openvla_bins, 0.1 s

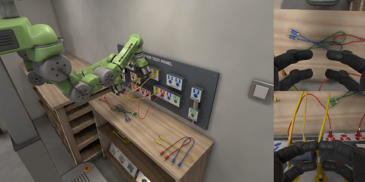R 50 -90 1134, 22 85 47, -60 -26 76, 0, tips 18 -8 130, 18 5 131, -18 11 129, -18 -12 129. L -138 18 1199, 6 86 51, -66 -35 67, 20, tips 19 18 131, 18 -18 130, -18 -18 131, -18 18 131. Base. Camera 805, -6 -86 -51

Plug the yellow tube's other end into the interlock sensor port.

129 127 129 128 128 128 0 128 128 128 128 128 128 128 128 128 128 128 128 128 128 128 128 128 128 40 128 128 128 128 128 128 128 128 128 128 128 128 128 128 128
